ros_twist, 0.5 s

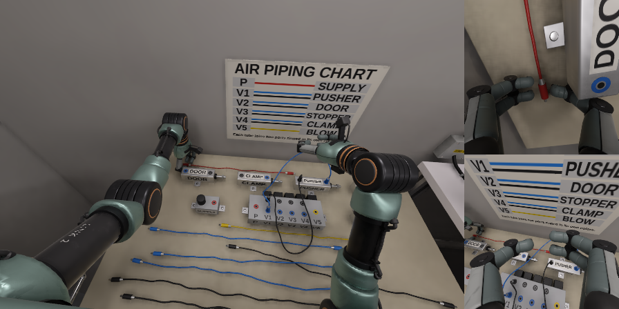R 556 -179 272, 83 22 -52, 26 -97 0, 21, tips 0 -20 129, 12 19 130, -12 18 130. L 642 251 -1, 0 0 -100, -97 24 0, 21, tips 0 20 129, 12 -19 130, -12 -18 130. Base. Camera 131 8 675, 66 6 -75, 10 -100 0

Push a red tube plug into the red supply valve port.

right_twist: {linear: {x: 0.000, y: 0.000, z: 0.000}, angular: {x: 0.00, y: 0.00, z: 0.00}}
right_gripper: {position: 0.022}
right_thumb: {thumb_x: 0.000, thumb_y: 0.000, thumb_z: 0.000}
right_index: {index_x: 0.000, index_y: 0.000, index_z: 0.000}
right_middle: {middle_x: 0.000, middle_y: 0.000, middle_z: 0.000}
left_twist: {linear: {x: 0.001, y: -0.001, z: -0.002}, angular: {x: 0.00, y: 0.00, z: 0.00}}
left_gripper: {position: 0.011}
left_thumb: {thumb_x: 0.000, thumb_y: -0.009, thumb_z: 0.001}
left_index: {index_x: 0.000, index_y: 0.010, index_z: -0.001}
left_middle: {middle_x: 0.000, middle_y: 0.010, middle_z: -0.001}
cmd_vel: {linear: {x: 0.000, y: 0.000}, angular: {z: 0.000}}
